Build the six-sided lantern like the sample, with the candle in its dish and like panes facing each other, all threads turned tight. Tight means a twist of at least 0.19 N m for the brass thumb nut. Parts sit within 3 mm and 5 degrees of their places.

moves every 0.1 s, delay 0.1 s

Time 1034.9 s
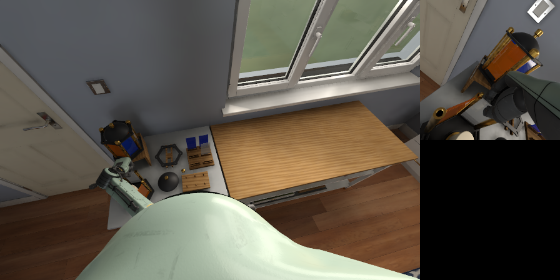C555 R388720349504600504475497597000t519547649i531566649m509564651r487552567e467654268

R500502500
R500501500
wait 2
Rt499512496i498494498m499493497
Rt499509497i498496499m499494498
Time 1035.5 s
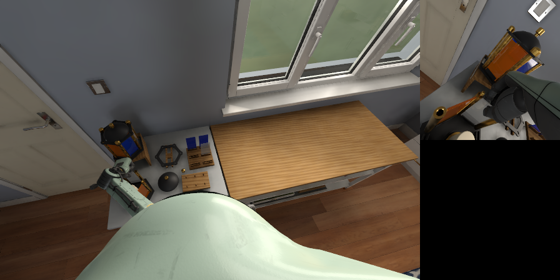C555 R388721349504600504475497597000t519547649i531566649m509564651r487552567e466654268

R500501500t499507497m499495498
Rt499506498i500497499r500499502
Rt499505498i500498499m500496498r500499503
Rr500499504
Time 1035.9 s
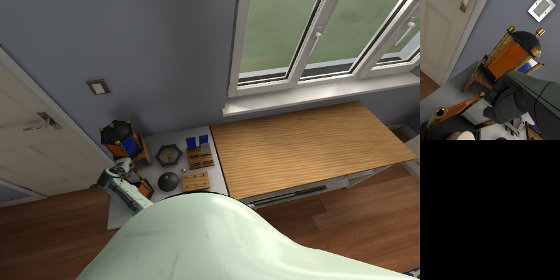C555 R388721349504600504475497597000t519546649i530566650m508564651r487551568e466654268

Rt500505499i500499500m500497499r500499504
Rt500504499r500499504
Rr500499503
R500502500r500499503
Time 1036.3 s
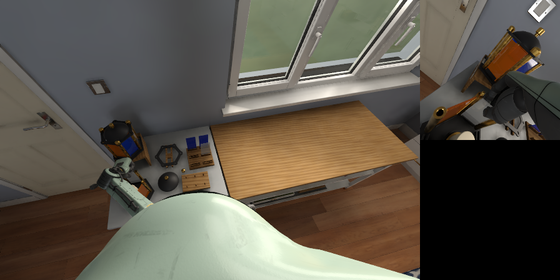C555 R388721349504600504475497597001t519546649i531566650m508564651r487550574e466654268

hold
R500500500r500500502
hold
Rr500500501
hold
R500500500
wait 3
Rt500504499
Rt500502500i500499500m500499500
Rt500499500i500501500m500501500
hold
Ri500501500
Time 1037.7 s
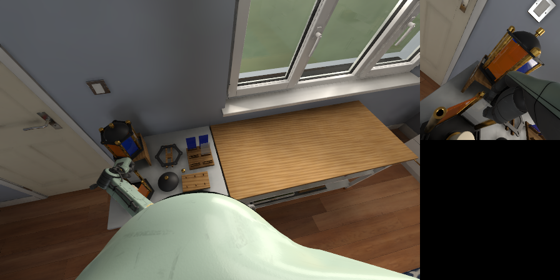C555 R388721349504600504475497597002t519545650i531567650m508565651r487549577e466654268

Rt500499500i500501500m500501500
Rt500498500i500502500m500502500
Rt500495500i500505500m500506500
Ri500505500m500507499r500500502
Ri500503500m500505499
Rt501499499r500500502
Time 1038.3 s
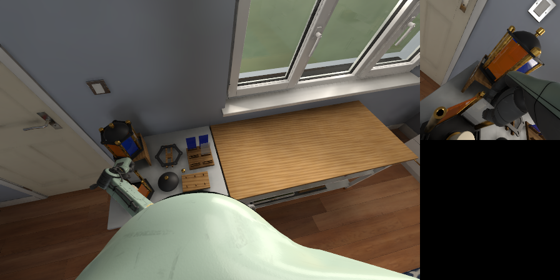C555 R388721349504600504475497597012t519540649i531572650m508571651r487549577e466654268

hold
Rt500501500i500499500m500499500r500500501
R500497500t500498500i500502500m500502500
R500493500t500496500i500504500m500504500
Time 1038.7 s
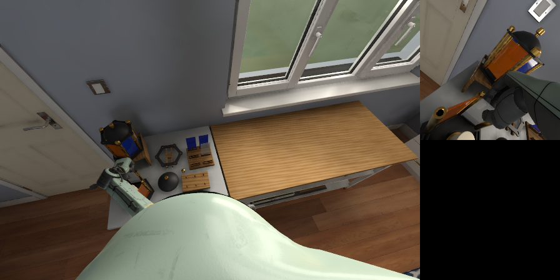C555 R388721349504600504475497597014t520540649i531572650m508573650r487549579e466654268

R501487500
R502481500
R507480503
R514483507
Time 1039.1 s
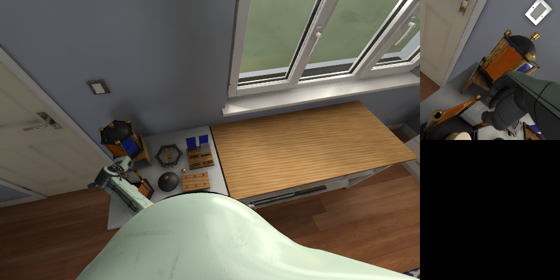C555 R388716349504600504475497597021t519536649i531576650m508576650r487549579e467655267

R525485512
R535486517499501500500
R543488520
R546489522
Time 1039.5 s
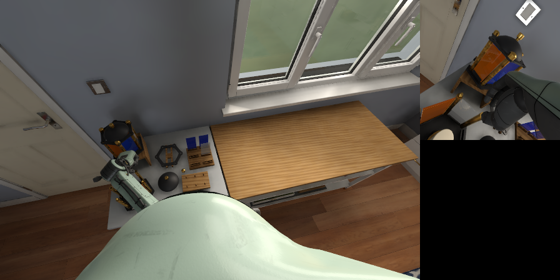C555 R399709354504600503475498597021t519536649i531576650m508577650r487549579e473656267

R548492522
R548496522499501500500
R547499522499501501500
R547500523
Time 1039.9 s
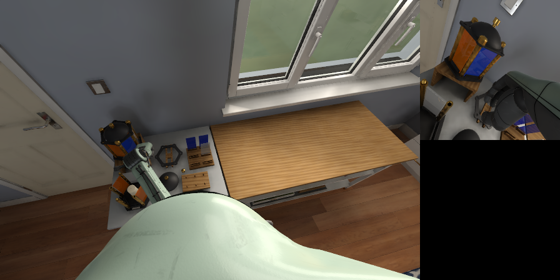C555 R419705363503600502476498597021t519536649i531576650m508577650r487549579e482659266

R548500523
R548500523500501500500
R548501522
R548501522
